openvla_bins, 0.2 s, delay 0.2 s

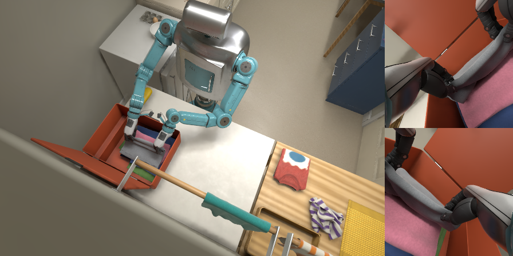R -343 59 1227, -11 60 79, -38 71 -60, 3, tips 16 35 125, 21 53 126, 3 53 126. L -186 120 1203, -13 60 79, 45 -68 58, 3, tips 16 -35 125, 23 -52 125, 5 -53 125. Base. Camera 1278, 2 -41 -91

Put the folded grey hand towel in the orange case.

131 125 137 132 130 127 0 128 128 128 128 128 128 128 128 128 132 124 137 133 131 127 0 128 128 128 128 128 128 128 128 128 128 128 128
